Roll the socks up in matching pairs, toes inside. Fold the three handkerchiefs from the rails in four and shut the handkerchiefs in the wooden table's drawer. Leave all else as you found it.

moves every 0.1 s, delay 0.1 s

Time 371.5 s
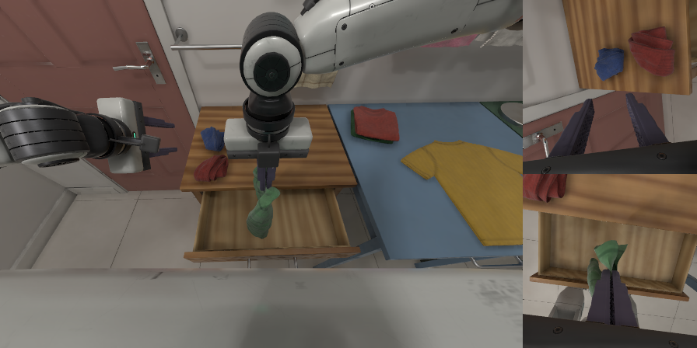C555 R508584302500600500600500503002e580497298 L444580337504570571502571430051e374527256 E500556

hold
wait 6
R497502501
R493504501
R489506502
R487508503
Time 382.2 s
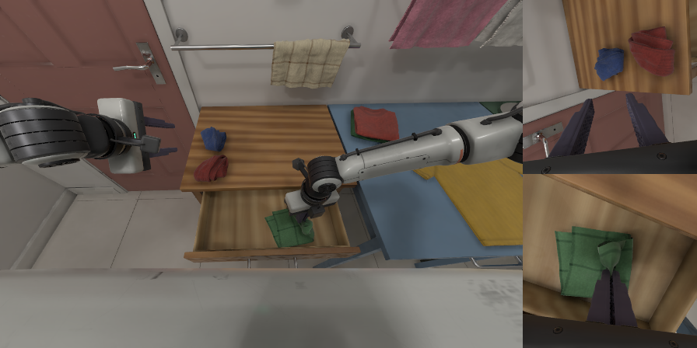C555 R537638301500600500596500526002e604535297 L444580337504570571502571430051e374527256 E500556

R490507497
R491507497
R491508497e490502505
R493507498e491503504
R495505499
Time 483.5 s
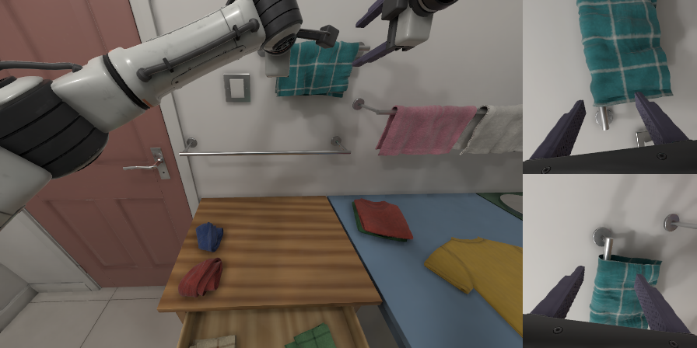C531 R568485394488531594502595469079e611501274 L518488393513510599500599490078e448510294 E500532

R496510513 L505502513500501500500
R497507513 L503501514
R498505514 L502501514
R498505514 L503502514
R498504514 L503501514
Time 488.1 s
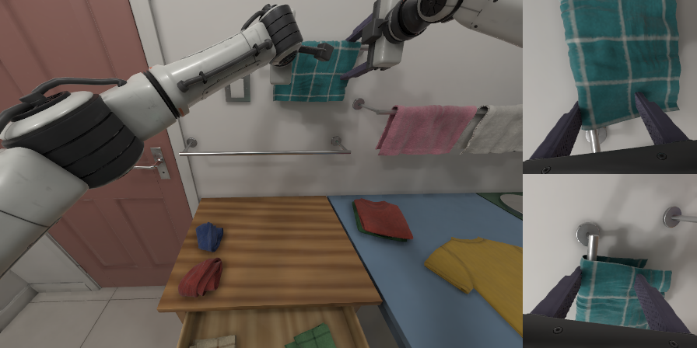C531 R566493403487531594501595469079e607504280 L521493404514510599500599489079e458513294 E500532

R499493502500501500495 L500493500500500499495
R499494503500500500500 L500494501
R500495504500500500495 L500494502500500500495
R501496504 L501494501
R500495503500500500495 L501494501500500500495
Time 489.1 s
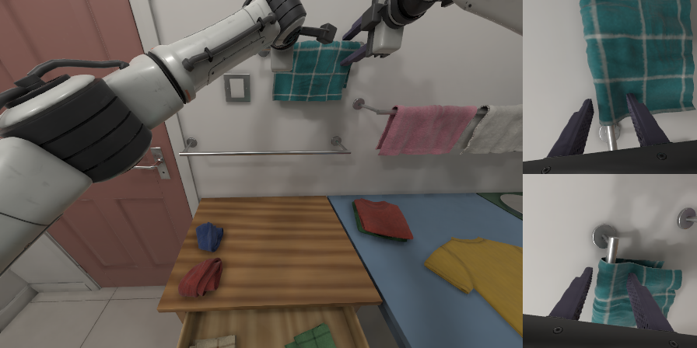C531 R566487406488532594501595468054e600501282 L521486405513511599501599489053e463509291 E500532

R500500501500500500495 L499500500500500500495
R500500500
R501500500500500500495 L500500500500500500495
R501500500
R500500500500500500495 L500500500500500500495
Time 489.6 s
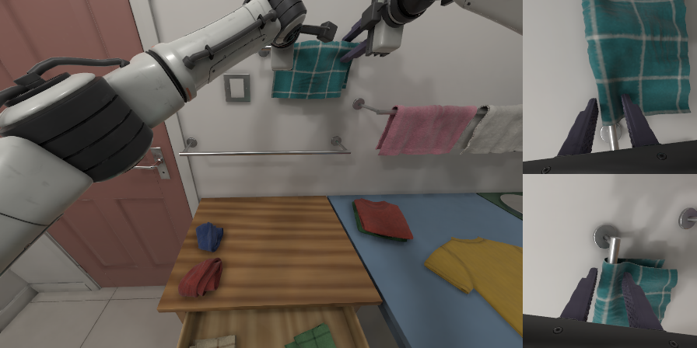C531 R566486406488532594501595468039e600501282 L521486405513511598501599489038e463509291 E500532

hold
R500500500500500500495 L500500500500500500495
L500500500
R500500500501500500495 L500500500500500500495
hold
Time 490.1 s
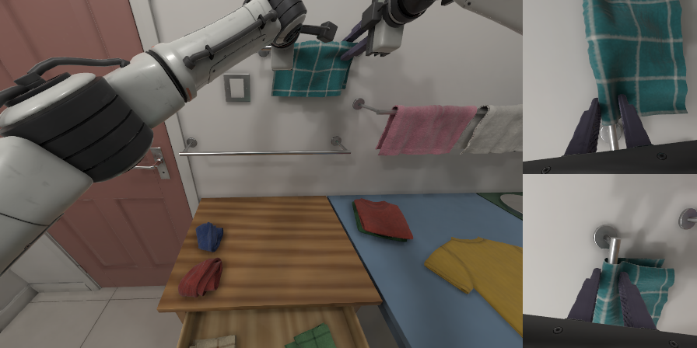C531 R566486406488532594501595468029e600501282 L521486405513511598501599489028e463509291 E500532

R501501500500500500495 L500500500500500500495
hold
R500500500500500500495 L500502500500500500495
hold
R500501501499500500495 L500502501500500500495
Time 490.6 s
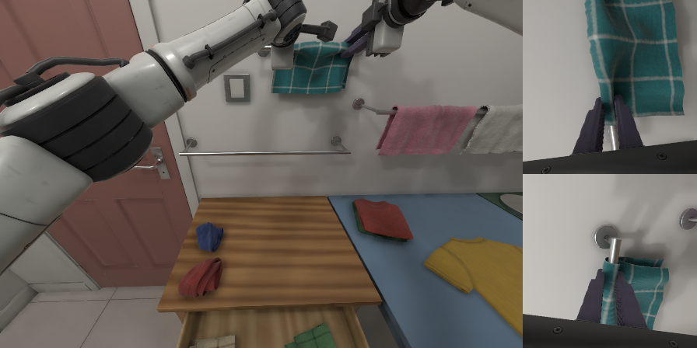C531 R566486406488531594501595469016e600501282 L521485405513511599501599489017e463509291 E500532

hold
R500501500500500501495 L500503501499500500495
hold
hold
hold
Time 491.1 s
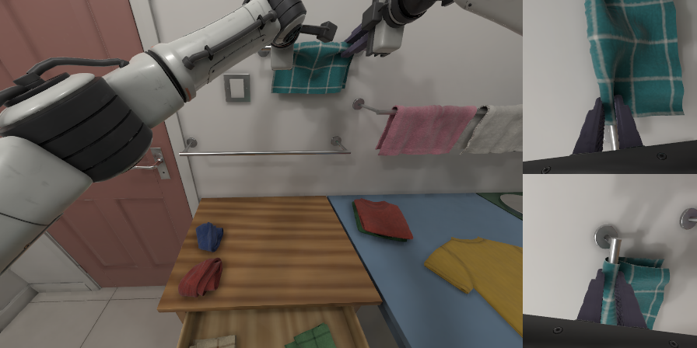C531 R566486406487531594501595469016e600501283 L521485405513510599500599489016e463509291 E500532

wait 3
R500501499 L500502499
R501500498 L499502497
R501499496500501500500 L499502496
R501499495 L499502495
R501498494 L499501494
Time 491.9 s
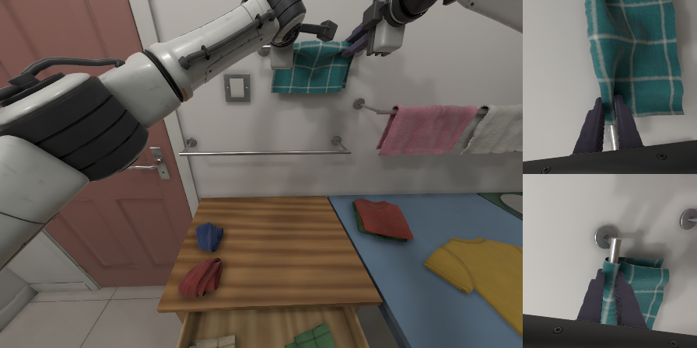C531 R566486406488531594501595469016e601501282 L521485404514510599501599489016e461509291 E500532

R501498494499500500500 L499501494
R501498494 L500501494e493497499
R501498494 L500501494
R501498494 L500501495
hold
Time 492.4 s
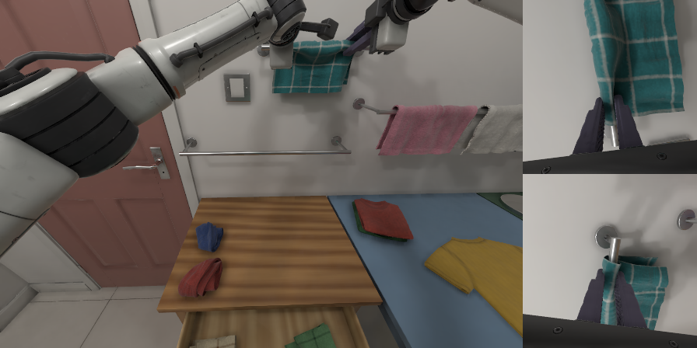C531 R566485404488531594501595469016e602501281 L520485402513510599501599489016e459508292 E500532

R501499496 L500501496
hold
R501499496
L501502497500500500504
R501499496 L501501496
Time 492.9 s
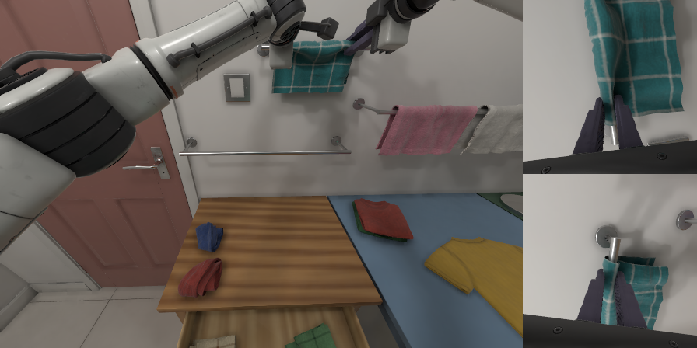C531 R566485403488531594501595469016e603501280 L520485401513510599501599489016e458508292 E500532

hold
R500499497500500500504 L501502497
R500500499500500500504 L501502498
R500501502500500500504 L499502502499500500504
L499502502
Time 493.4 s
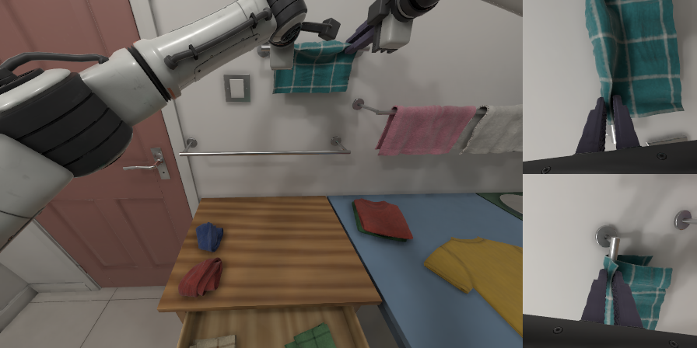C531 R566484402488531594501595469008e603501280 L521485400513510599501599490011e457508292 E500532

R500500503500500500504 L499502503499500500504
hold
R499500504501500500504
hold
R500502504
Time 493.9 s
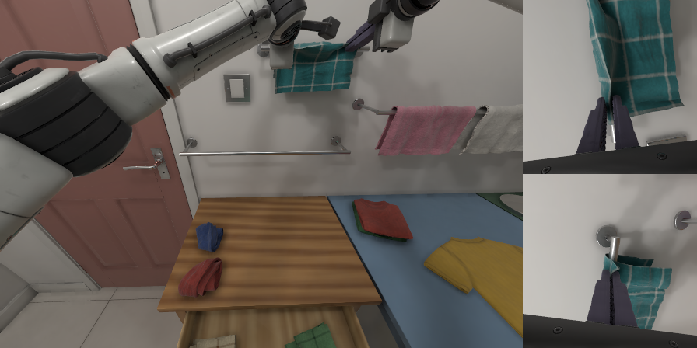C531 R566484401488531594501595469002e604500280 L521485400514511598501599489011e457508293 E500532

L499502503
hold
hold
hold
hold
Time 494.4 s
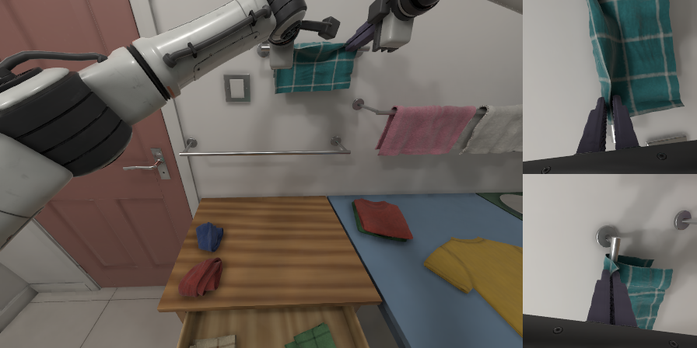C531 R566484402488531594501595469002e604501280 L521485400514511598501599489011e457508293 E500532

hold
hold
hold
hold
hold
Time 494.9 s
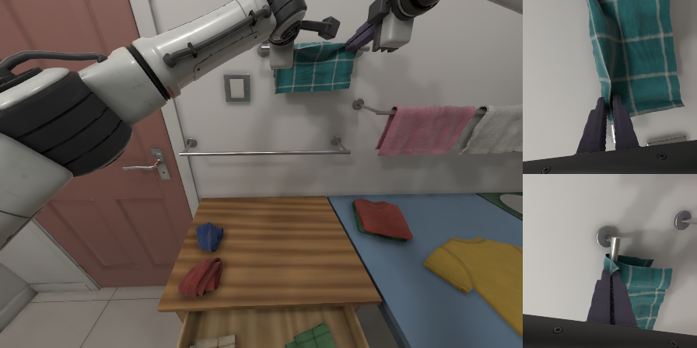C531 R566484402488531594501595469002e604501280 L521485400514511598501599489011e457508293 E500532

hold
R500502503
R500502502 L499502502500500500500
hold
R500502500 L500501501
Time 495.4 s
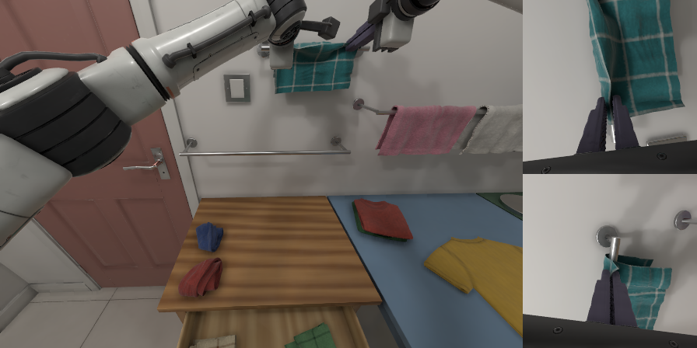C531 R566484401488531594501595469002e604501280 L520485400514510598501599489011e456508292 E500532

R500501499500499500500 L500500500
R500500498 L500499498
R499498497 L500498497
R499495496501500500500 L500494496
R500491495502500500500 L500491495
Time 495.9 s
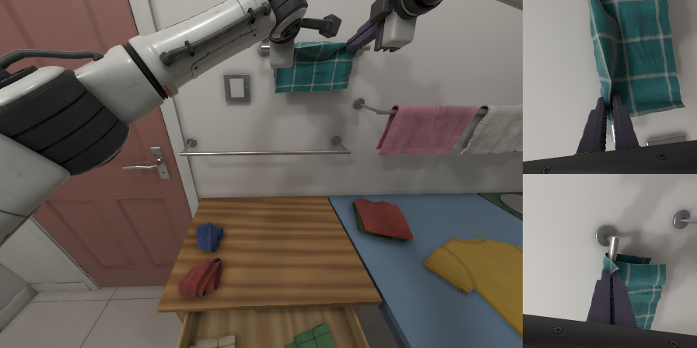C531 R566484400488531594501595469002e605501279 L520484399514511598501599489011e456508292 E500532

R500487494502500500500e502493494 L501487494
R500483493502500500500 L501484494499500500500
R500482493502500500500 L500482493
R500483493503500500500 L501483492499500500500
R500483492503500500500 L501483492
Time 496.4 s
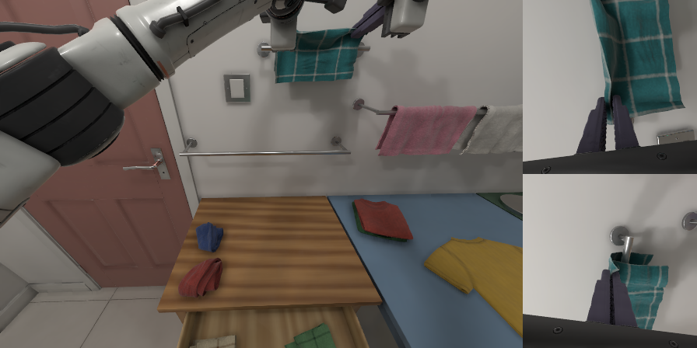C531 R566476397488527595501596473002e606498277 L521476395514512598501599488011e457504290 E500532

R501483492503500500500 L500482491499500500500
R501483491503500500500 L500483491
R500484490503500500500 L500484491499500500500
R500486490503500500500 L501486490
R501487490503500500500 L500486489
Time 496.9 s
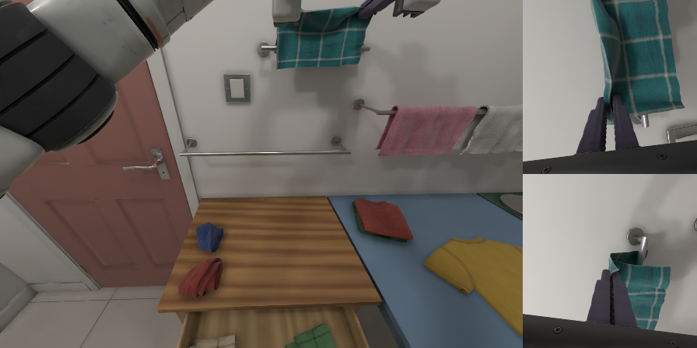C531 R566467392488522597501598478002e607496274 L521467390514514598501599486011e460499287 E500532

R500488490 L500489490499500500500
R500490491502500500500 L500491491
R500494493 L500494493
R501496496501500500500 L500495495
R500498498 L500497498
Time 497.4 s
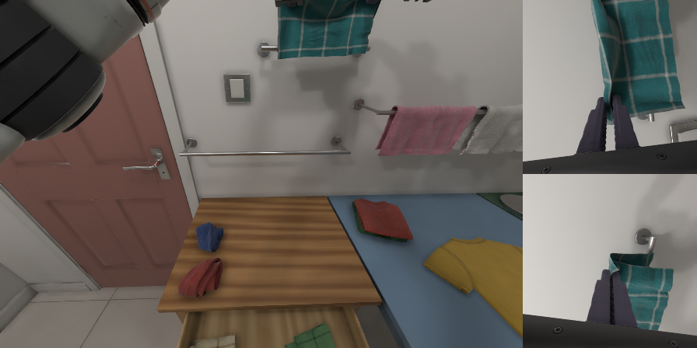C531 R567462387488518598501598482002e609495272 L521462385514515598501599485011e461495284 E500532

hold
hold
hold
hold
B497500500
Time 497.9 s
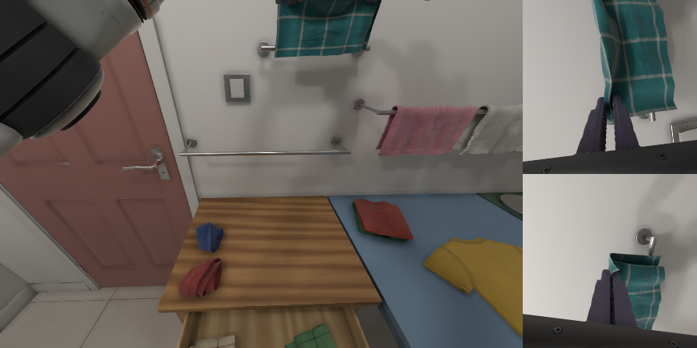C531 R567462387488518598501598482002e609495271 L521462385514515598501599485011e461495284 E500532

B487500500
B473500500
B463500500
B463500500
B473500500
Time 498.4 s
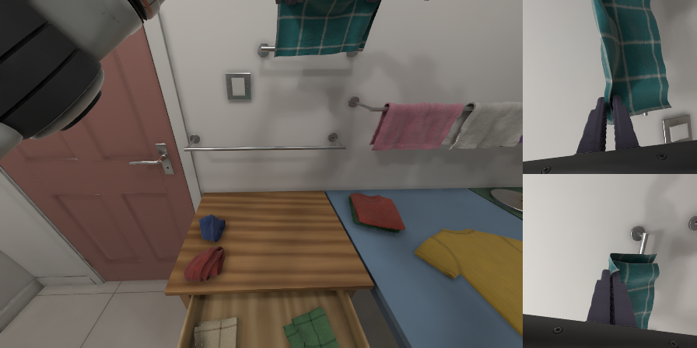C531 R567461387488518598501598482002e609495274 L521462385514515598501599485011e461495287 E500532

hold
hold
hold
hold
hold
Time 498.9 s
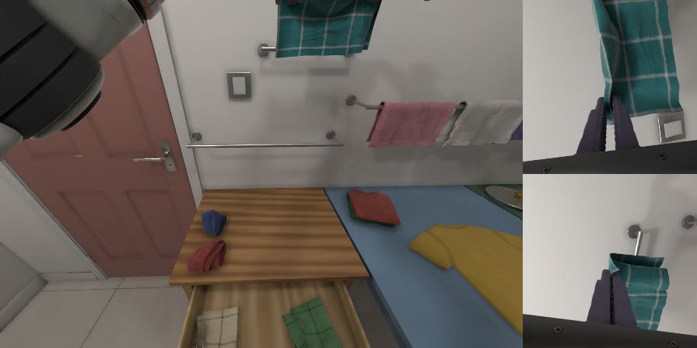C531 R567462387488518598501598482002e609495271 L521462385514515598501599485011e461495284 E500532

hold
hold
hold
hold
hold
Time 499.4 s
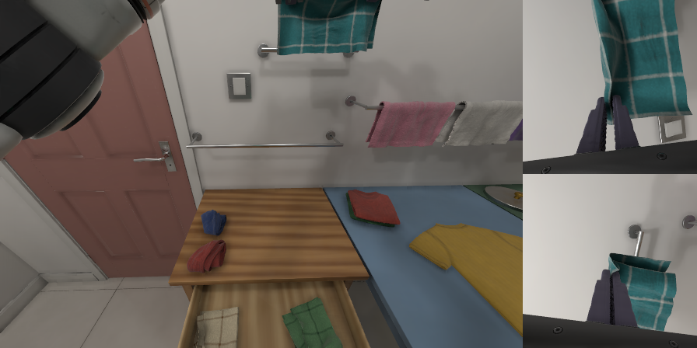C531 R567462387488518598501598482002e609495271 L521462385514515598501599485011e461495284 E500532

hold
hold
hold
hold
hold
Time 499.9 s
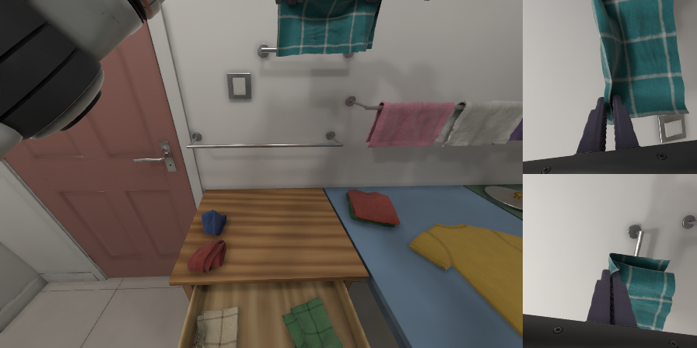C531 R567462387488518598501598482002e609495272 L521462385514515598501599485011e461495284 E500532

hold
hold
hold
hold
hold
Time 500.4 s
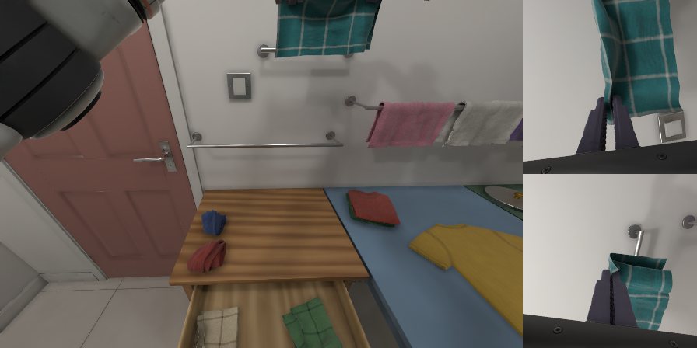C531 R567462387488518598501598482002e609495271 L521462385514515598501599485011e461495284 E500532

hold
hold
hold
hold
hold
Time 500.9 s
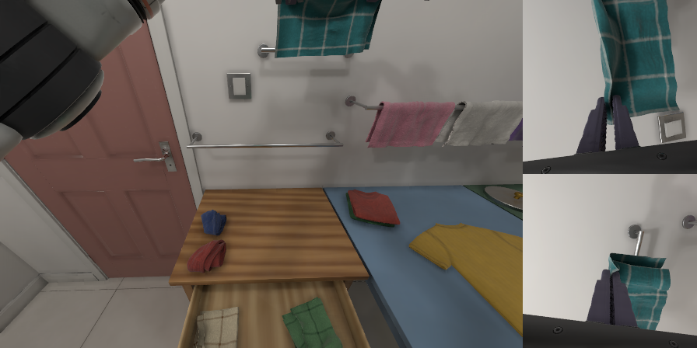C531 R567462387488518598501598482002e609495271 L521462385514515598501599485011e461495284 E500532

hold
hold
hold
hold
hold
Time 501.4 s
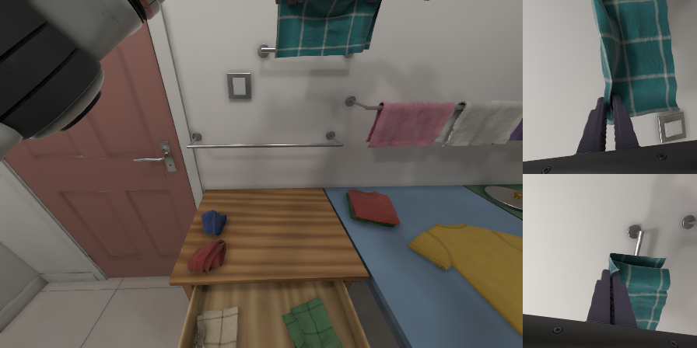C531 R567462387488518598501598482002e609495271 L521462385514515598501599485011e461495284 E500532

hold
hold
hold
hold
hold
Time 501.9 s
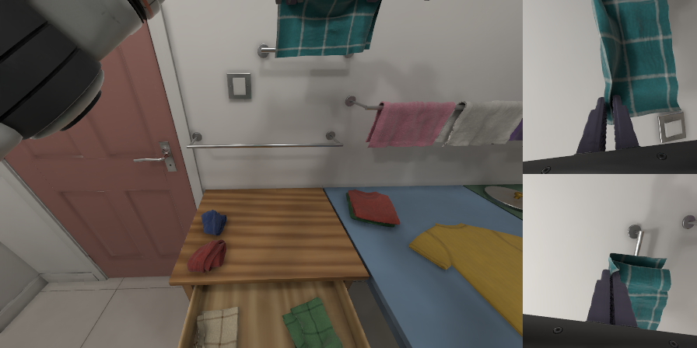C531 R567462387488518598501598482002e609495271 L521462385514515598501599485011e461495284 E500532

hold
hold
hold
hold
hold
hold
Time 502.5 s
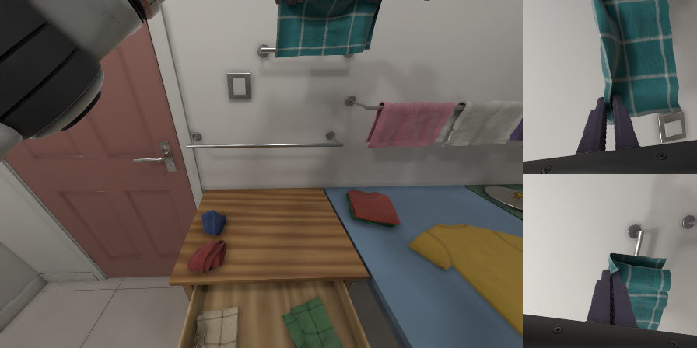C531 R567462387488518598501598482002e609495271 L521462385514515598501599485011e461495284 E500532

E500501
E500514
E500541
E500569
E500585
E500579
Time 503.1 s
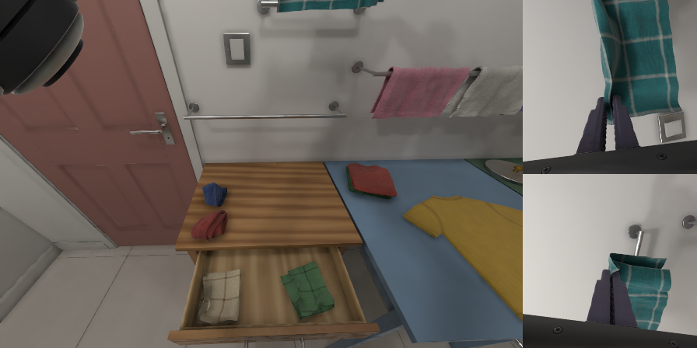C541 R567458389488518598501598482002e609491274 L521458388514515598501599485011e461491287 E500543

E500553
hold
hold
hold
hold
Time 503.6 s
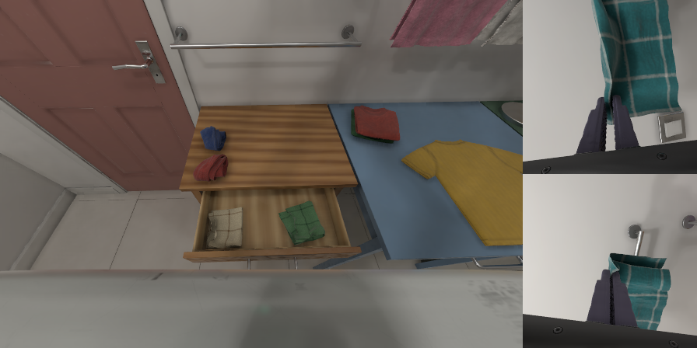C555 R567453393488518598501598482002e609486278 L521453392514515598501599485011e461486291 E500556

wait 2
R500502499 L500502499499500500500
R500505497499500500500 L500505497
R500510495497500500500 L499509495498500500500
R499513493496500500500 L498513493496500500500
R498517492496500500500 L497517491495500500500
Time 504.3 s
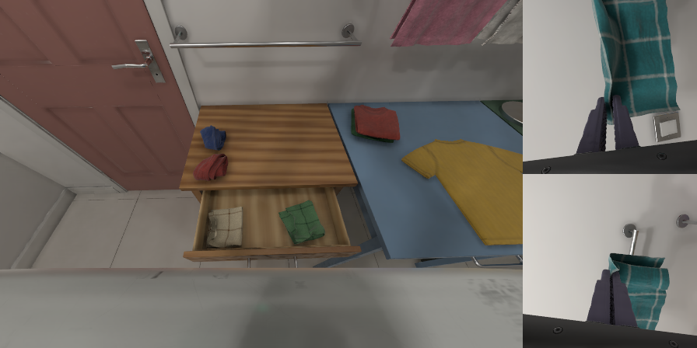C555 R567456392488520597501598480002e610487278 L521456390514517598501598483011e459487292 E500556

R497520490496500500500 L497520490494500500500
R496521490495500500500 L496522490494500500500
R497522490495500500500 L496522490494500500500
R495523490495500500500 L495523490494500500504
R495525490495500500500 L494524489494500500500
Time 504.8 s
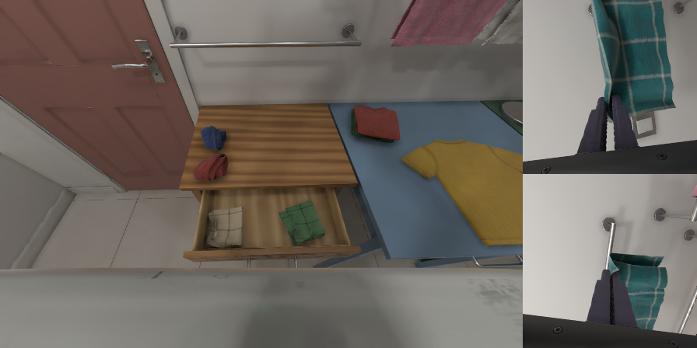C555 R565467386488528595501596472002e615490276 L519467385514527595501596472010e453490295 E500556

R494526490493500500500e505501495 L494526489493500500500
R494527489492500500500 L493527489492500500500
R492528488491500499500 L491528488491500500500
R490531488491500499500 L490530488491500500500
R489532488492500500500 L489532489491499500500e485508503
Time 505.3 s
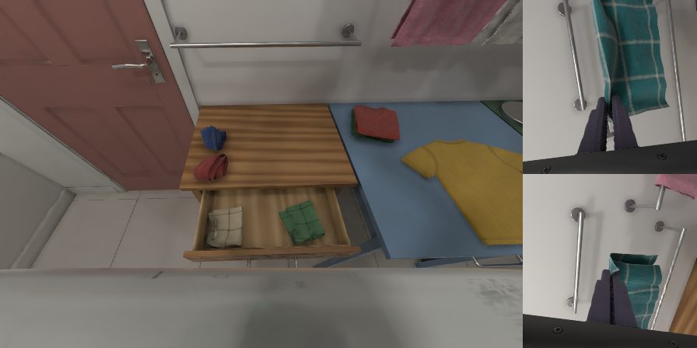C555 R561482380488540591502591459002e617491274 L515482378515540591501591460009e445495298 E500556

R489532488492500500500 L489533489491499500500
R489532488491500500500 L489532488492500500500
R487532487491500500500 L488532487492500500500
R486532487491500500500e499500501 L487531487491500500500
R487530487492500500500 L487531487491500500500
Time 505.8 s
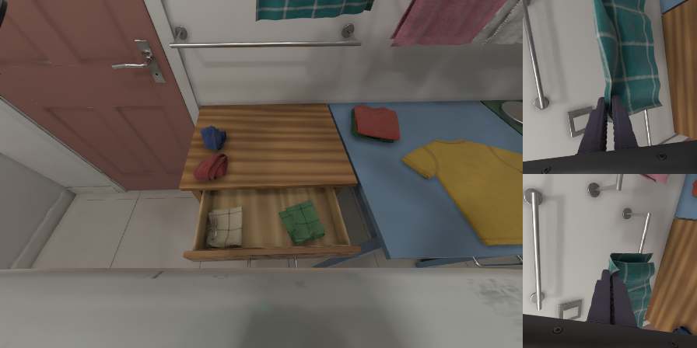C555 R555500373488554583502584446002e618493275 L509500371514553584502584446009e437501300 E500556

R487529486491499500500 L487530486491500500500
R487530486491499499500 L487529486491500500500
R486528485491500499500 L486529485491500500500
R485528484491500500500 L485528485491500500500
R485528484491500500500 L484528485490500500500
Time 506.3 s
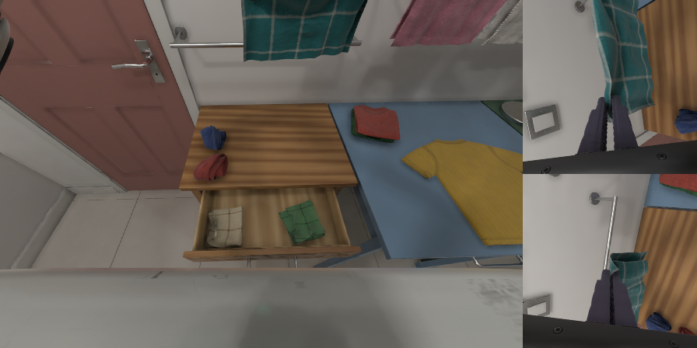C555 R547516365489567574503574433002e616494277 L501516364515566574502574433009e429508301 E500556

R484528484491500500500e492498506 L484528484490500500500
R484527484490500500500e491497506 L484527483491500500500
R484526483490500500500 L484527483491500500504
R483526483491500500500 L484526483490500500500e483510496
R483526483491500499500 L483525483490500500500
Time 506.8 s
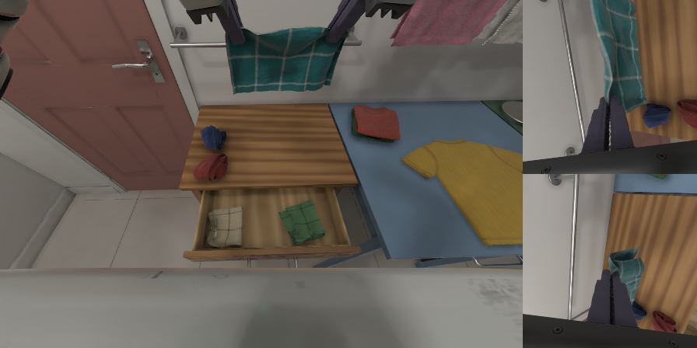C555 R539530356489579561503562421002e612493281 L493531355515577562503562421003e420516300 E500556

R484525482491500499500 L483524482491500500504
R484523482491500500500 L484523482491500500500e482507493
R484522481491500500500 L484522482491500500500e479500490
R484520480492500500500 L484521481492500500500
R483519479492500500500 L483519479492500500500
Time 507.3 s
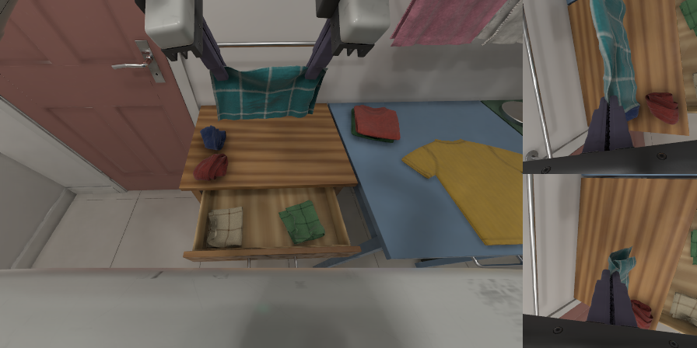C555 R530544346490588547503548412002e606494286 L484544345516586548503548412003e410520296 E500556

R482519479492499500500 L482519478492500500500
R482518479493499500500 L482518478492500500500
R483517478493500500500e488499506 L483517478492500500500
R484517478493500500500e488499506 L484517478492500500500
R485517479492500500500 L485517479493500500500
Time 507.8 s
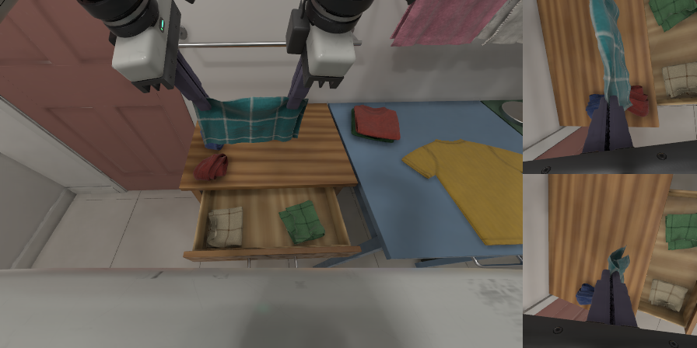C555 R521554334490593535504535406002e600495290 L474553332516592535503535406003e400525290 E500556

R487517480492500500500 L487517480493500500500
R489517481493500500500 L489518481492500500500
R491517482494500500500 L490518482493500500500
R492518483494500500500 L492517484494500500500
R493517485494500500500 L493517484494500500500
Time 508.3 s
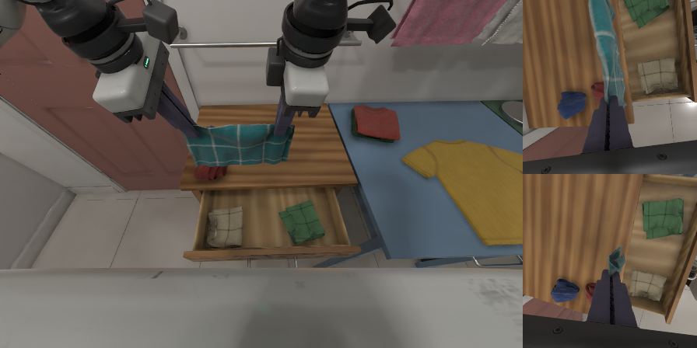C555 R514563323491597522504523403002e595497294 L468563322517596523504523403002e393530285 E500556

R494517486494500500500 L494518485494500500500
R494518486495500500500 L495517486494500500500
R495517486495500500500e496505504 L496517487495500500500
R497515488495500500500e497504503 L497515488495500500500
R498513490496500500500 L498513490496500500500
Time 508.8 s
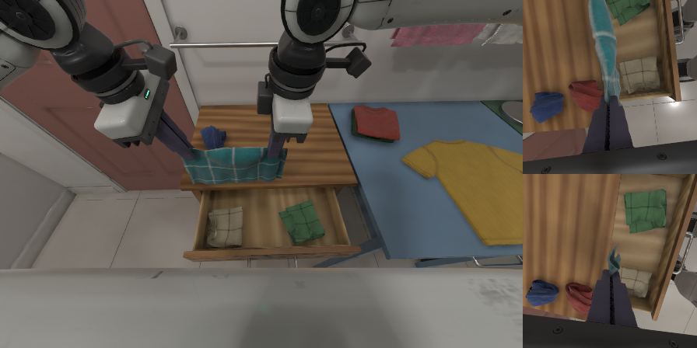C555 R511573316491599512504513401002e592501297 L465573314517598513503513401002e389535280 E500556

R499510493497500500500 L499509494497500500500
R500506496498500500500 L499506496498500500500
hold
R500501500 L500501499
hold
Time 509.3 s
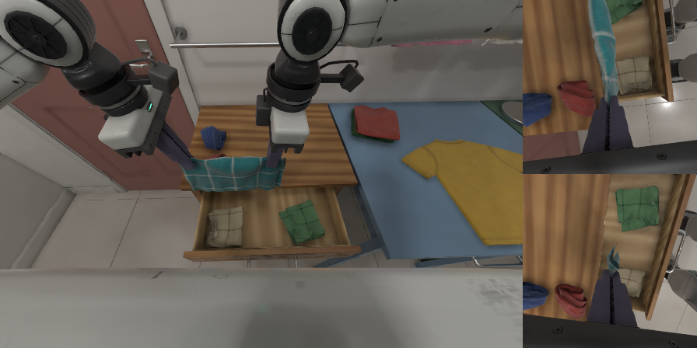C555 R511576313491599508504509400002e591503298 L465576311517598509504509400002e388537279 E500556

R500500500
hold
hold
hold
R500504501 L500504501
R501508501 L500509501
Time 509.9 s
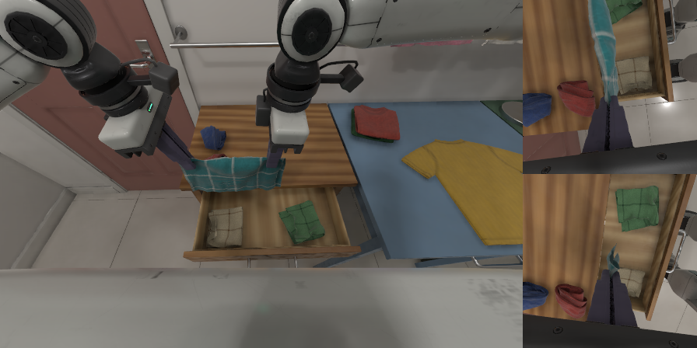C555 R511577313491599508504509400002e591503298 L465576311517598509504509400002e388537279 E500556

R501514501 L501515502
R501519502 L501519502
R501524502 L501523503
R501526502 L501526503
R500526503e497511504 L501527503
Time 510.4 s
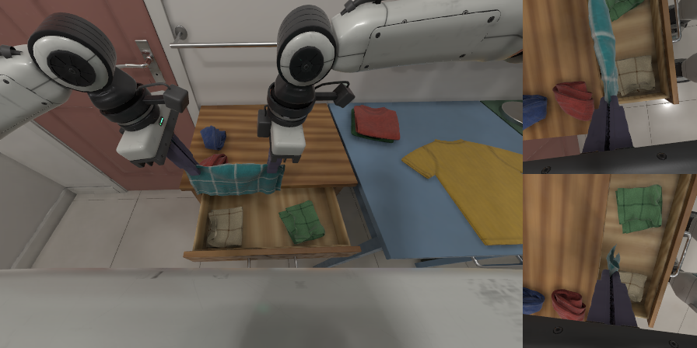C555 R511585314491599508504509400002e591508299 L465585312517598509503509400002e388541278 E500556

R500526503e498509503 L501526503
R500526504 L500526503e499507496
R500526504 L500525504
R501525504 L500524504
R500525504 L500524504
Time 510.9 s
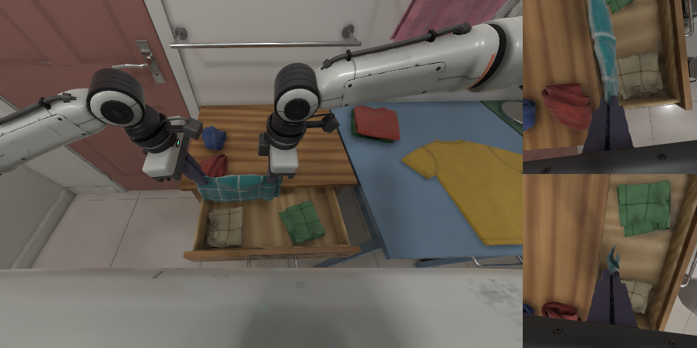C555 R511600316491599508504509400002e590514301 L466600314517598509504509400002e387546276 E500556

R500524504 L500523504
R500523503 L500523503
R500522502 L500521502
R499520501 L500519501
R500519500501500500500 L500518500501500500500
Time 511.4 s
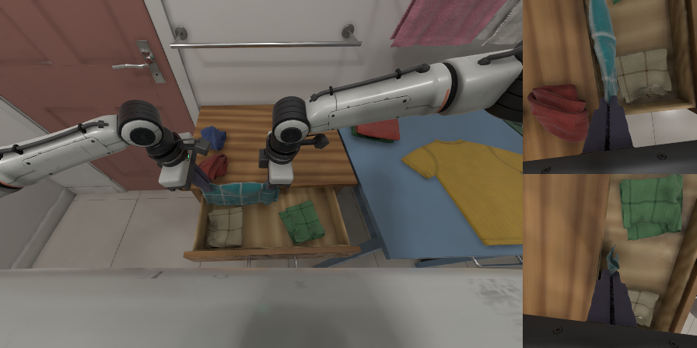C555 R511613318491599508504509400002e588522303 L466613316517598509504509400002e388551274 E500556

R500518499 L500517499
R500516498501500500500 L500515498502500500500
R501515497501500500500 L500514497
R500514493502500500500e497504501 L500512493
R500513490 L500511490501500500500
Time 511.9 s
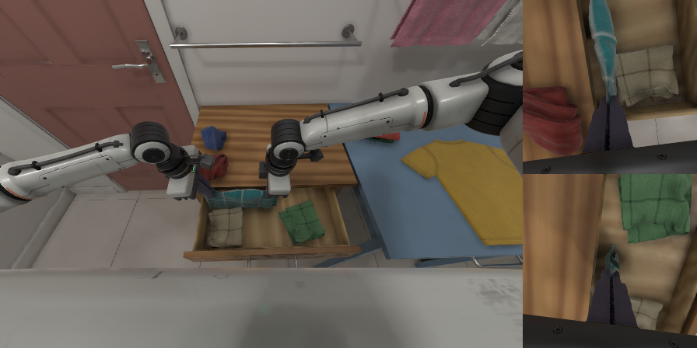C555 R512623317491599510504510401002e587527304 L466622315517598511503511401002e388555272 E500556

R501512488 L500511488
R500512487 L500511487
R500512486501500500500 L501512486501500500500
R500512486 L501512486
R501513485 L500512485
